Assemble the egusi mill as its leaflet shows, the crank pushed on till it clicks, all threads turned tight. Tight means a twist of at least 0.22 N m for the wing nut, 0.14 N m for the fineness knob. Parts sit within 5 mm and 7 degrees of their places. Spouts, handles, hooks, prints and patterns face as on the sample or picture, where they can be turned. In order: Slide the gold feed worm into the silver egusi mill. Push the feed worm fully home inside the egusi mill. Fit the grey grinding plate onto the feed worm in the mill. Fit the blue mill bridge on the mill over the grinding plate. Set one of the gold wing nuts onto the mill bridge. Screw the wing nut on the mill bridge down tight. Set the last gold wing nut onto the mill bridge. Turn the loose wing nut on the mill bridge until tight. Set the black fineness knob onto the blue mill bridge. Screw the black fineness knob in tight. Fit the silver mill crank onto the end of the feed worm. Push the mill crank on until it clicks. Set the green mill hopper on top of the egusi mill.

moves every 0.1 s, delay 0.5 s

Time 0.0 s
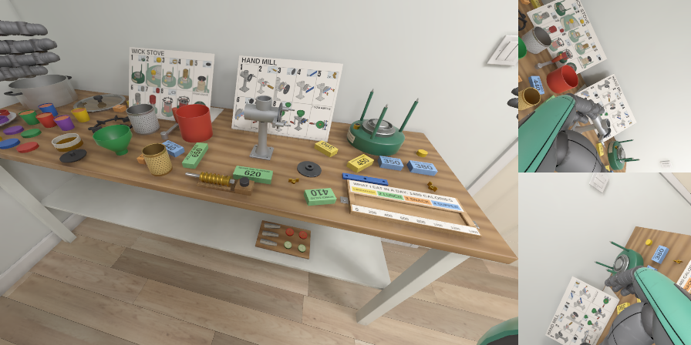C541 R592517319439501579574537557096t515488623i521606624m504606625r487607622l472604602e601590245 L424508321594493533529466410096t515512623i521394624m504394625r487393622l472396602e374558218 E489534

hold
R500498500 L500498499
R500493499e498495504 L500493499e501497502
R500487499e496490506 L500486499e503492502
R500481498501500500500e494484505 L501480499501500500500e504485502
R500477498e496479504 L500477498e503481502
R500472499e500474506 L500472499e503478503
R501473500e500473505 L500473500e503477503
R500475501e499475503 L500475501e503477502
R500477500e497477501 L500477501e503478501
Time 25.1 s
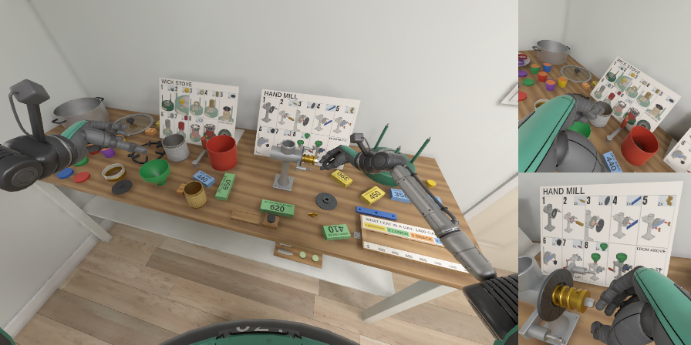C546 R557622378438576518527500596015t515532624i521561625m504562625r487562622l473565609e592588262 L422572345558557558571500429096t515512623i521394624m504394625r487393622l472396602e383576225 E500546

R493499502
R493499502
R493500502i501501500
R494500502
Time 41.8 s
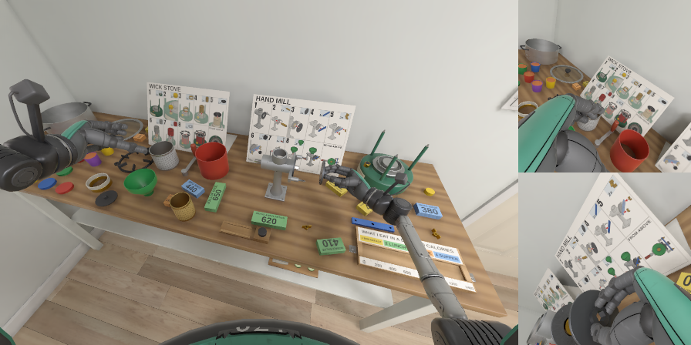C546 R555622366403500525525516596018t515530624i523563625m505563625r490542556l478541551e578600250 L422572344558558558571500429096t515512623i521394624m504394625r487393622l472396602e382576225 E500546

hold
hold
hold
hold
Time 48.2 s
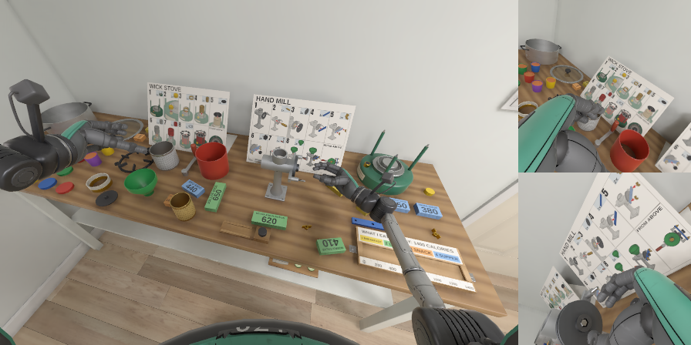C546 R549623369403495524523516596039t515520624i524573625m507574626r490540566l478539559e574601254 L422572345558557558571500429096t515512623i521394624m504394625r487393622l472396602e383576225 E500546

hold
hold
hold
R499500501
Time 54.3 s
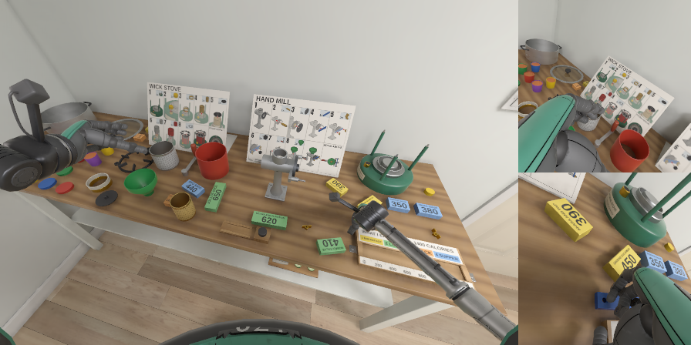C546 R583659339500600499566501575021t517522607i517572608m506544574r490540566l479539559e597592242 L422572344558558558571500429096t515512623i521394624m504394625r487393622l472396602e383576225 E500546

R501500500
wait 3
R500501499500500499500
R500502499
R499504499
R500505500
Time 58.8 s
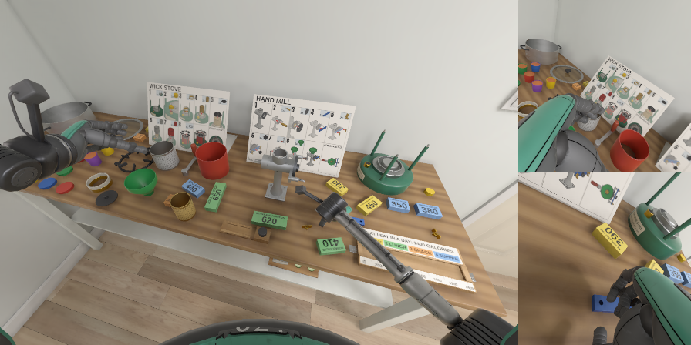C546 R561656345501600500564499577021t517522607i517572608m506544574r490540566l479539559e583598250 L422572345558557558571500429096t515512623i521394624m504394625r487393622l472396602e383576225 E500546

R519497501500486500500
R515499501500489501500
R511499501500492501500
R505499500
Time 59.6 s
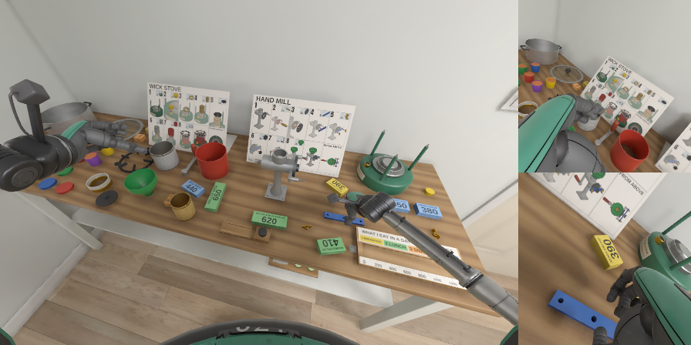C546 R576653346500600500529500596021t517522607i517572608m506544574r490540566l479539559e602587245 L422572345558557558571500429096t515512623i521394624m504394625r487393622l472396602e383576225 E500546

hold
R499500499
hold
hold
R500500500
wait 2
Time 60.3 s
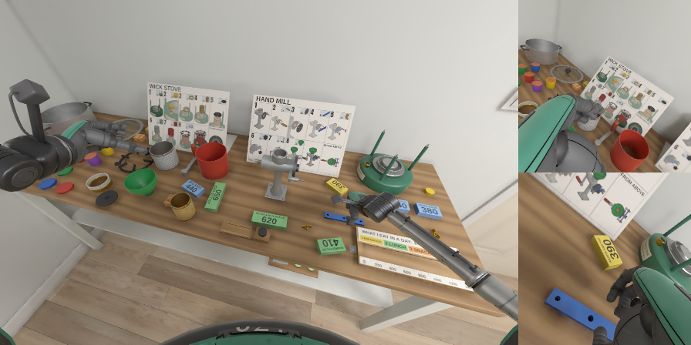C546 R578653346500600500526500597021t517522607i517572608m506544574r490540566l479539559e603586245 L422572345558557558571500429096t515512623i521394624m504394625r487393622l472396602e383576225 E500546

R500506501500499500500
R499512501500498500500
R499517500
R499517500500498499500
R500515500
R500511500
R500506500
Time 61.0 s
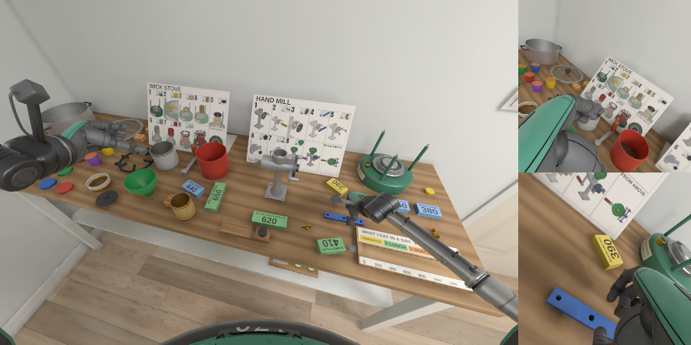C546 R578654346500600500525500597021t517522607i517572608m506544574r490540566l479539559e603586245 L422572345558557558571500429096t515512623i521394624m504394625r487393622l472396602e383576225 E500546

hold
R500500500
hold
hold
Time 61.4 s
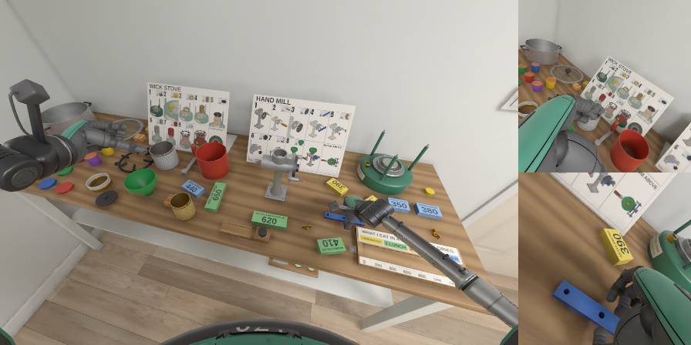C546 R577660346500600500523500597021t517522607i517572608m506544574r490540566l479539559e601588245 L422572345558557558571500429096t515512623i521394624m504394625r487393622l472396602e383576225 E500546

R500501500500501501500t500502499i500498499
R500503499t500505498i501495498m500500498r500500498l500500499
Rt501505500i501495500m501500500r500500501l500500501
Ri500496501r500500501
Rt500502501i500496501m500500501r500500501l500500501
Ri500495500
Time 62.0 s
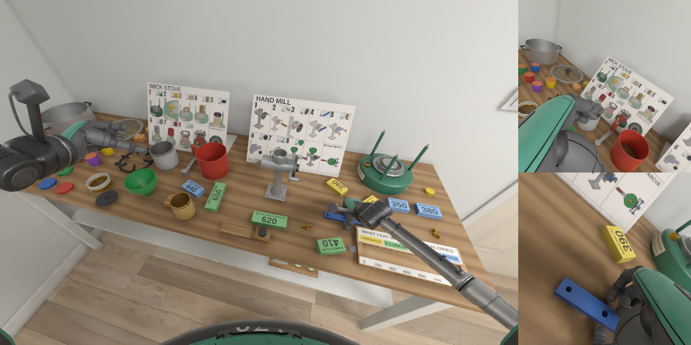C546 R577662346501600500523500597021t517522607i517572608m506544574r490540566l479539559e600589246 L422572345558557558571500429096t515512623i521394624m504394625r487393622l472396602e383576225 E500546

Rt500502500i500499500
Rt500503500i500501500
Rt500502499i500497499l501500499
Rt501506497i502492496m500500497r500500497l501500497
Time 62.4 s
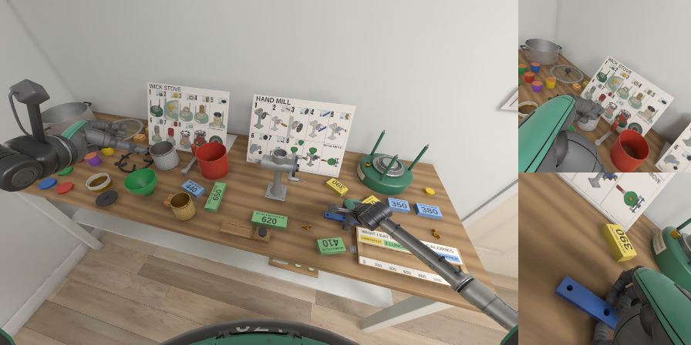C546 R577663346500600500524500597014t518527606i517567608m507544574r490540566l478539560e600589245 L422572345558557558571500429096t515512623i521394624m504394625r487393622l472396602e383576225 E500546

Rt501510495i502487494
Rm500500497r500500497l501500497
Rt501512495i502487494m500500497r500500497l501500497
Rm500500497r500500497
Rm500500497r500500497l500500498
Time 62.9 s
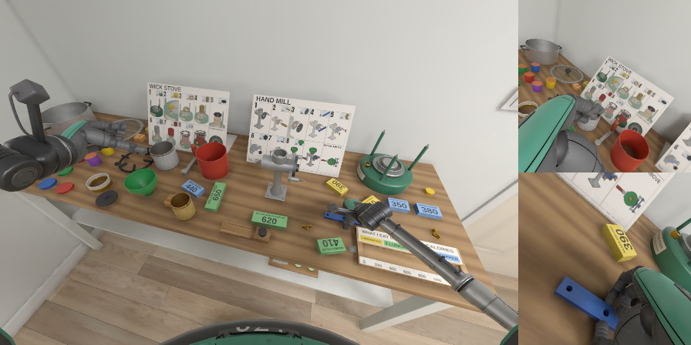C546 R577663346500600500524500597010t517529606i517565608m506544574r490540566l479539559e600589245 L422572345558557558571500429096t515512623i521394624m504394625r487393622l472396602e383576225 E500546

Rm500500497r500500497l500500498
hold
R501496500m500500497r500501497l500501498
R501488500
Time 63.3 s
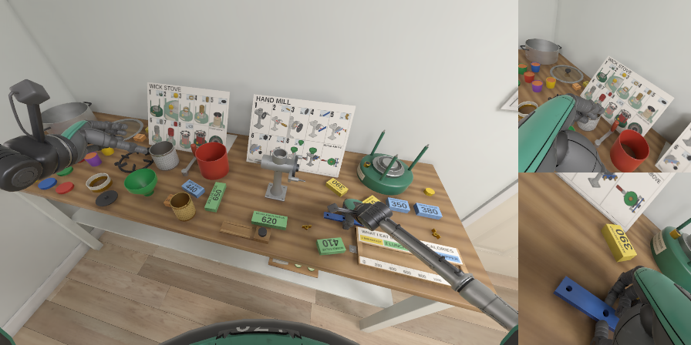C546 R577663346500600500524500597010t518529606i518564608m506544570r490540562l479539555e600589245 L422572345558557558571500429096t515512623i521394624m504394625r487393622l472396602e383576225 E500546

R500478502499502502500
R498469504497504505500m500501498r499501499l500501499
R496468506495507508500e507491509
R495475507493509511500
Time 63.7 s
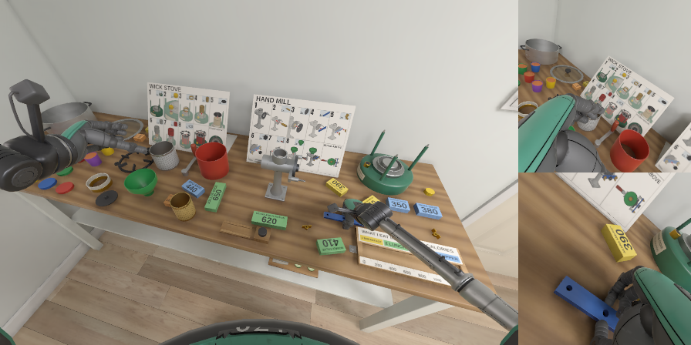C546 R577663346500600500524500597010t518529606i518564608m506544567r490540559l479539553e600589245 L422572345558557558571500429096t515512623i521394624m504394625r487393622l472396602e383576225 E500546

R494483508492511513500r500502499l500501499
R495487508491512514500
R494489507491512514500
R494489507492511514500
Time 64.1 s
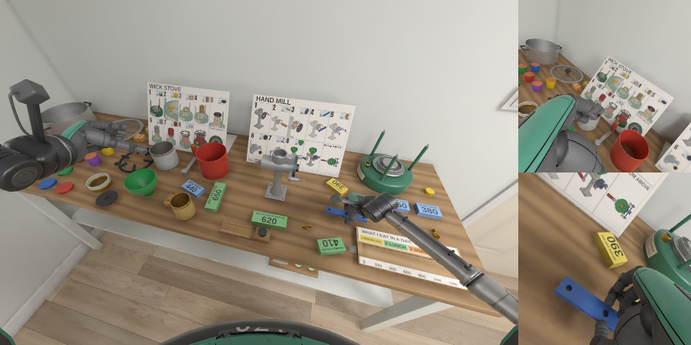C546 R577654347495600498527503596010t518529607i518564608m506544564r490541557l478541552e602587246 L422572345558557558571500429096t515512623i521394624m504394625r487393622l472396602e383576225 E500546

R494490507492511514500
R494490507492511514500
R494490507491512514500
R494490507491512513500
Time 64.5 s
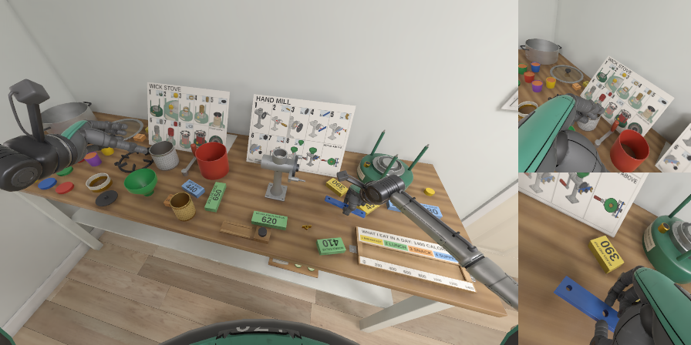C546 R574647349477597489540520590010t518529607i518564608m506545563r490543556l478542551e601586250 L422572344558558558571500429096t515512623i521394624m504394625r487393622l472396602e383576225 E500546

R494490507492511513500
R494491506492511513500
R494491506492511514500
R494491506492512514500
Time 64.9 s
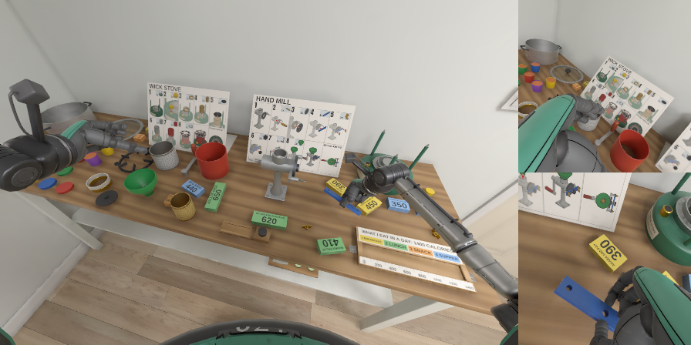C546 R571643352456588484547538580010t518529607i518564608m506545563r490543556l478542551e598586255 L422572345558557558571500429096t515512623i521394624m504394625r487393622l472396602e383576225 E500546

R494491506492512514500
R494491506491511514500
R494491506491511514500
R494492506492511513500
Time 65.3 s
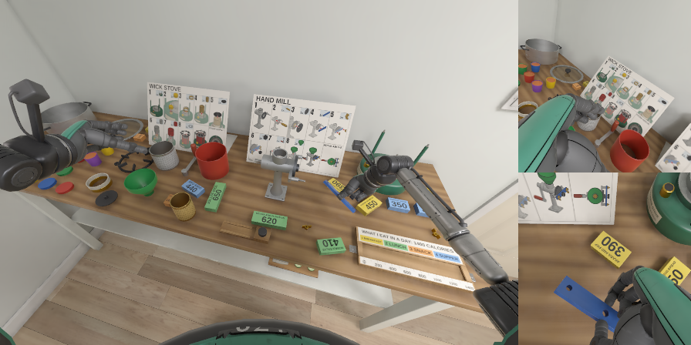C546 R568640354440578483550553568010t518529606i518564608m506545563r490543556l478542551e595587260 L422572344558558558571500429096t515512623i521394624m504394625r487393622l472396602e383576225 E500546

R494491505492512513500
R493491505492512513500
R493491505492512514500
R493492506492511514500
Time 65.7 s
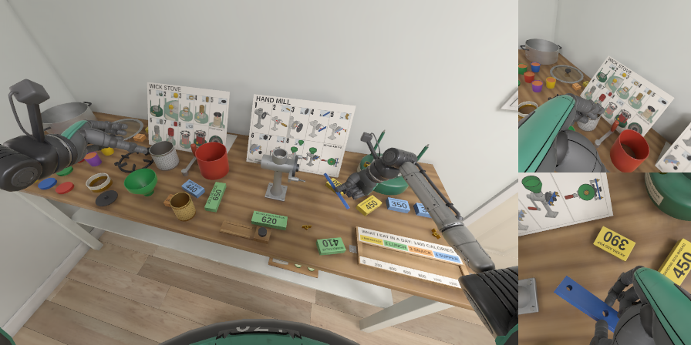C546 R564635357422560486547572551010t518529606i518564608m506545563r490543556l478542551e592587264 L422572345558558558571500429096t515512623i521394624m504394625r487393622l472396602e383576225 E500546

R493492505491511514500
R493492505491511514500
R492491505492512514500
R492491505492512514500
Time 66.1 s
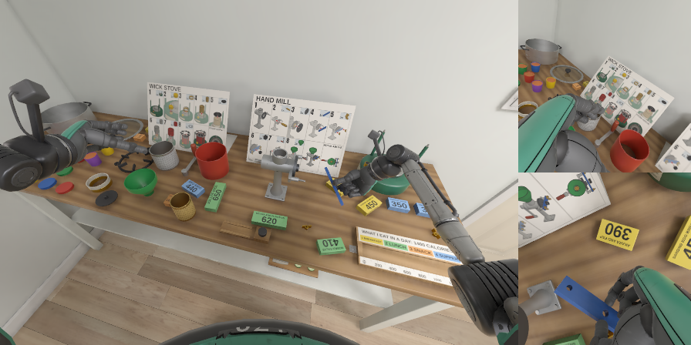C546 R561631359410544494539585535010t518529606i518564608m506545563r490543556l478542551e589587267 L422572344558557558571500429096t515512623i521394624m504394625r487393622l472396602e383576225 E500546

R491491505492511513500
R491491506492511514500
R486492508492511513500
R481493511493509511500
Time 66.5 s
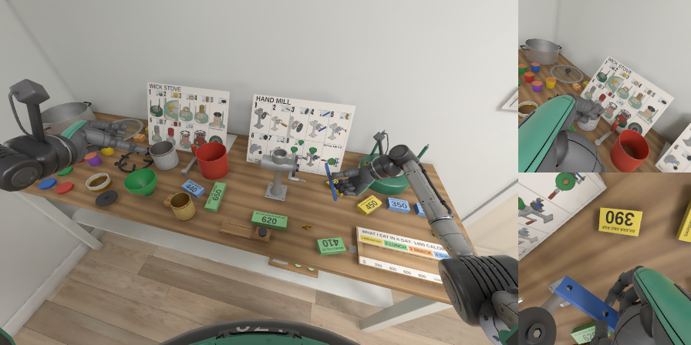C546 R558628362403525505525595519010t518529606i518564608m506545563r490543556l478542551e586587269 L422572344558558558571500429096t515512623i521394624m504394625r487393622l472396602e383576225 E500546

R479494512496506508500
R481497511498503504500
R486500507
R493499504
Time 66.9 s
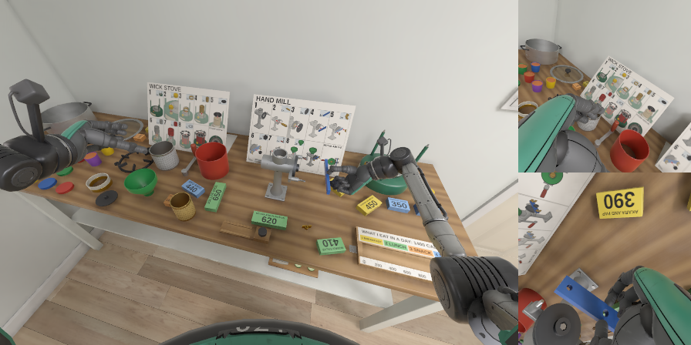C546 R554624365402507519509599506010t518529606i518564608m506545563r490543556l478542551e583588270 L422572345558557558571500429096t515512623i521394624m504394625r487393622l472396602e383576225 E500546

hold
hold
Rt500511495
hold
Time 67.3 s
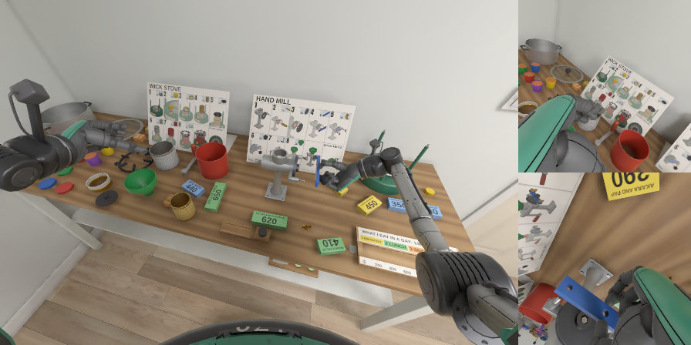C546 R547622370403499526499600500010t518529606i518564608m506545563r490543556l478542551e578589272 L422572344558558558571500429096t515512623i521394624m504394625r487393622l472396602e383576225 E500546

R496501500501501499500
R491501500503501498500
R488502500503501498500
R490502500503501498500
R494501499
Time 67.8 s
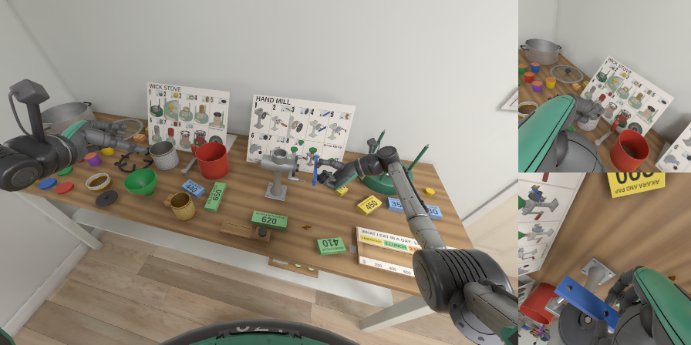C546 R545622370403500526500600500010t518529606i518564608m506545563r490543556l478542551e577589273 L422572345558558558571500429096t515512623i521394624m504394625r487393622l472396602e383576225 E500546

hold
R500499500
hold
hold
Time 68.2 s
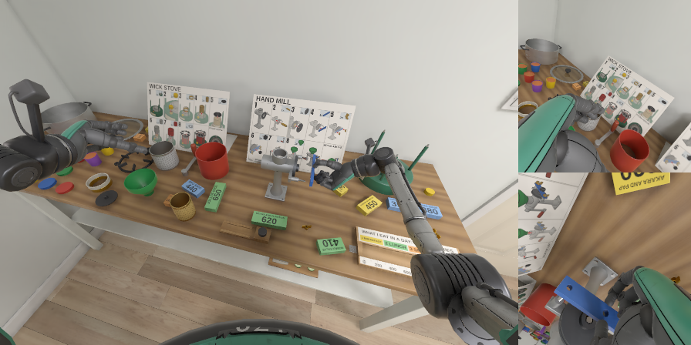C546 R543622370404501527502600503010t518529606i518564608m506545563r490543556l478542551e576590272 L422572344558558558571500429096t515512623i521394624m504394625r487393622l472396602e383576225 E500546

R498499500
R496500501499501498500
R495500501
R495499501
R494499501
R494499502
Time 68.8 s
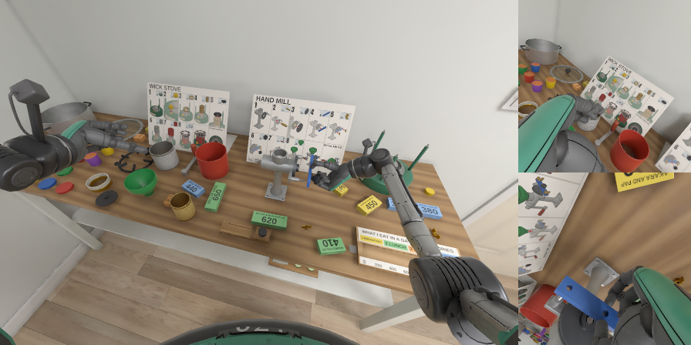C546 R541623370404501527503600504010t518529606i518564608m506545563r490543556l478542551e576591271 L422572344558558558571500429096t515512623i521394624m504394625r487393622l472396602e383576225 E500546

R500499500
hold
hold
hold
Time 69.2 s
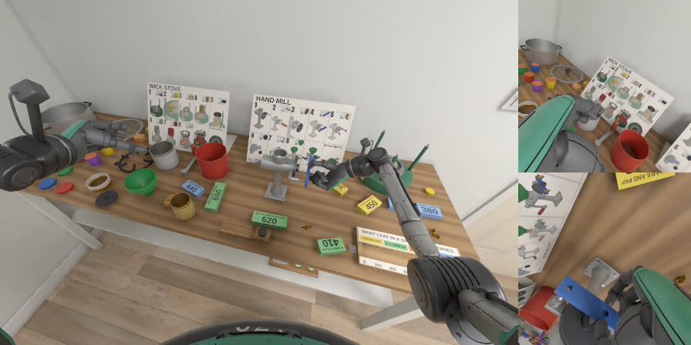C546 R540623371404503528504600503010t518529606i518564608m506545563r490543556l478542551e575591271 L422572344558557558571500429096t515512623i521394624m504394625r487393622l472396602e383576225 E500546

hold
hold
hold
R498499500
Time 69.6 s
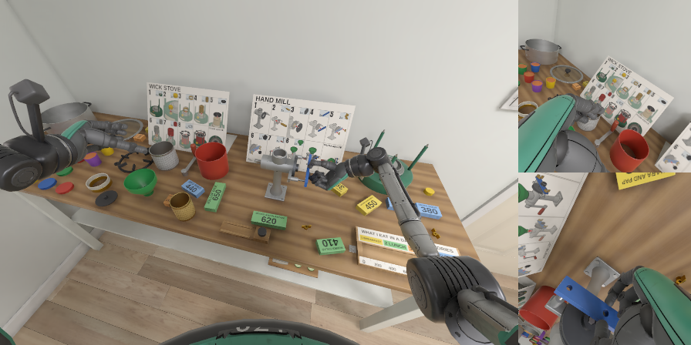C546 R539623371404503528504600503010t518529606i518564608m506545563r490543556l478542551e575591271 L422572345558558558571500429096t515512623i521394624m504394625r487393622l472396602e382576225 E500546

R497499501
Rt499511495i503486492
R499500500
hold
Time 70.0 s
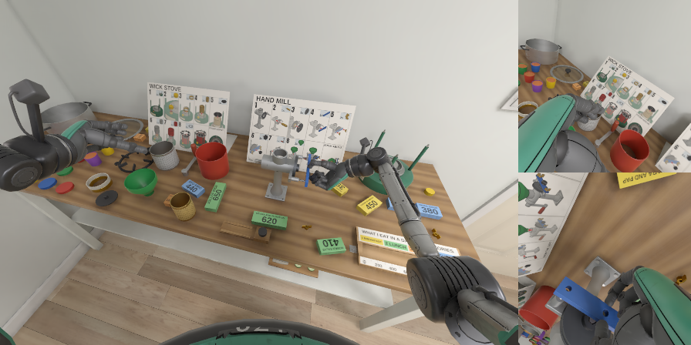C546 R540623371404503528504600503010t518529606i518564608m506545563r490543556l478542551e575591271 L422572345558557558571500429096t515512623i521394624m504394625r487393622l472396602e383576225 E500546

hold
R505499499
R509499498
R508499498
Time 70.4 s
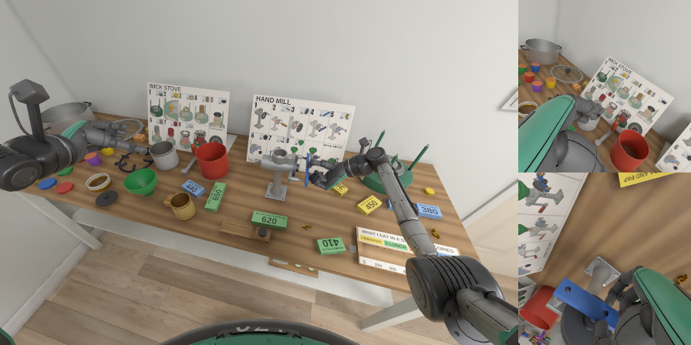C546 R539623371404503528504600503010t518529606i518564608m506545563r490543556l478542551e575591271 L422572344558557558571500429096t515512623i521394624m504394625r487393622l472396602e383576225 E500546

hold
hold
hold
R500499499497501500500
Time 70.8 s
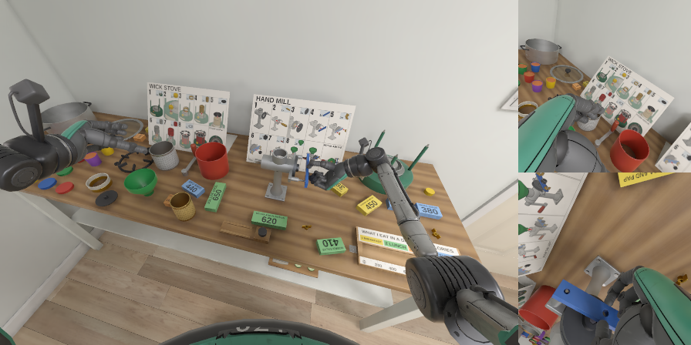C546 R539623371404503528504600503010t517529606i518564608m506545563r490543556l478542551e575591271 L422572344558558558571500429096t515512623i521394624m504394625r487393622l472396602e383576225 E500546

R500499499495502500500
R500498499494502500500
R500499500494502500500
R501499500
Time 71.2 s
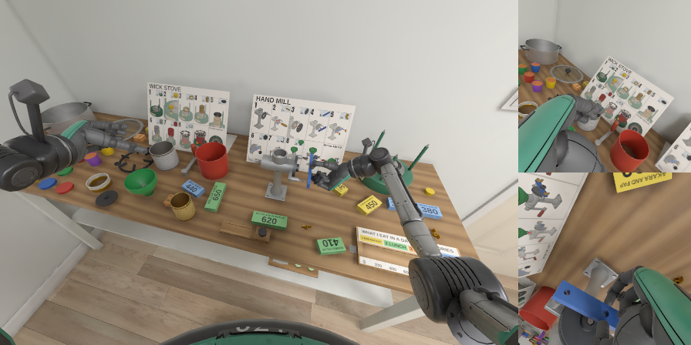C546 R541623371404503528504600503010t516529606i518564608m506545563r490543556l478542551e576591271 L422572345558557558571500429096t515512623i521394624m504394625r487393622l472396602e383576225 E500546

hold
Rt502511495
hold
hold
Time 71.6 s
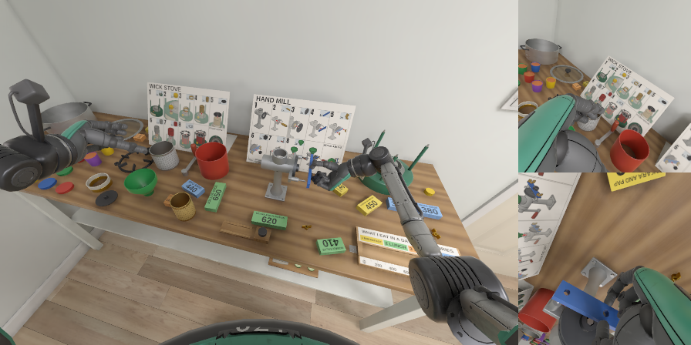C546 R541623370405505530504600498010t516529606i518564608m506545563r490543556l478542551e576591271 L422572344558557558571500429096t515512623i521394624m504394625r487393622l472396602e383576225 E500546

R498499500
R496499501499500501500
R494499502499500502500
R494499502
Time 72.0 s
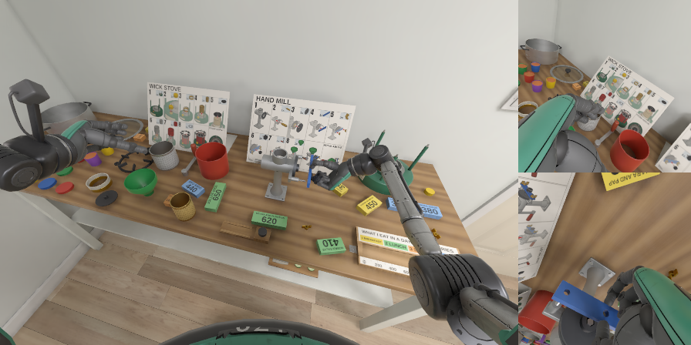C546 R541623370405506531504600494010t516529606i518564608m506545563r490543556l478542551e576591272 L422572344558557558571500429096t515512623i521394624m504394625r487393622l472396602e383576225 E500546

R494499501
R494500501
R494500501
R494499501
